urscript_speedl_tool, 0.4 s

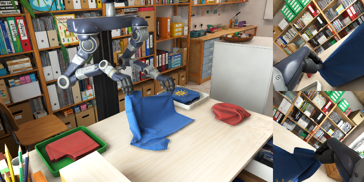R -55 453 1083, 36 84 -41, 56 -54 -63, 0, tips 15 39 126, 22 52 126, 4 50 127, -13 47 121, -28 49 109. L 200 554 1304, 38 82 -44, -54 58 61, 0, tips 16 -39 125, 22 -53 126, 5 -51 126, -12 -47 122, -28 -49 109. Base. Camera 717, -2 38 92, 100 5 0

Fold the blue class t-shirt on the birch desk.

speedl(in_tool([0.002, -0.102, 0.024, 0.16, 0.00, -0.01]), a=5) # right
rq_move(255) # right
set_thumb([0.000, 0.000, 0.000]) # right
set_index([0.000, 0.000, 0.000]) # right
set_middle([0.000, 0.000, 0.000]) # right
set_ring([0.000, 0.000, 0.000]) # right
set_little([0.000, 0.000, 0.000]) # right
speedl(in_tool([0.001, 0.099, 0.015, -0.10, 0.00, 0.00]), a=5) # left
rq_move(255) # left
set_thumb([0.000, 0.000, 0.000]) # left
set_index([0.000, 0.000, 0.000]) # left
set_middle([0.000, 0.000, 0.000]) # left
set_ring([0.000, 0.000, 0.000]) # left
set_little([0.000, 0.000, 0.000]) # left
set_base([0.000, 0.000, 0.000])
